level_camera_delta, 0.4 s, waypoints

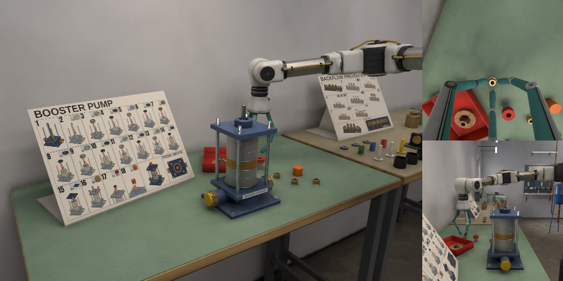R 171 421 1195, 0 100 0, 54 0 -84, 27, tips 0 -20 199, 17 10 199, -18 10 200. Camera 458, 0 31 95, 100 -1 0

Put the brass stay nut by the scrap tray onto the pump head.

R499524499500500500501t500500500i500500500m500500500
